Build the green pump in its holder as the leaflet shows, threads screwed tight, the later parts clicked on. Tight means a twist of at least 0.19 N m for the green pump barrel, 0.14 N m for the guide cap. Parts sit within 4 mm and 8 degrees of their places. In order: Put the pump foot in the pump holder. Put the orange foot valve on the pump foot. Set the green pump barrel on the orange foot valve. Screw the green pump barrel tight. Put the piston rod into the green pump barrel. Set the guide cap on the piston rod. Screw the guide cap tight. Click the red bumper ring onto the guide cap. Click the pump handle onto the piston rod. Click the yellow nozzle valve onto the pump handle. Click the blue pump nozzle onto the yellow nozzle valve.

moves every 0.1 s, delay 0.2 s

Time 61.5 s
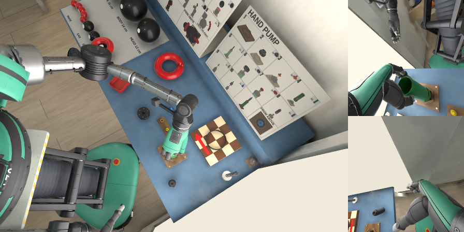C572 R456704222558565549513552415096t515488623i521606624m504606625r487607622l472604602e341675217 L495710289500600500538500592045t515484624i524424626m506424625r490457556l478458551e435660347

L500501500500474500500t500501500i500498500m500498500
L500500500500460500500t500502500i500497500m500498500
L500499500500451499500t500504500i500495500m500495500r500501501l500501501
L500499501499446499500t500503500m500496500r500501502
L500499500499445499500t500501500i500498500r500502506l500501504
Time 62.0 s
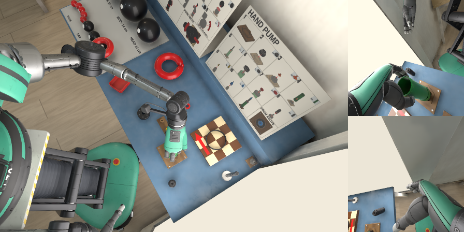C572 R457705222558565549513552416096t515488623i521606624m504606625r487607622l472604602e341675217 L495711289500600501499499600051t515487624i524420626m506421625r490457556l478458551e429662352

L500499499499445499500r500501504e469513504
L501499499500446499500l501501506
L501500499500445499500r500502503l501500503
L501500500500445499500r500502503l500500503
L501499500500445499500r500501503l500500502
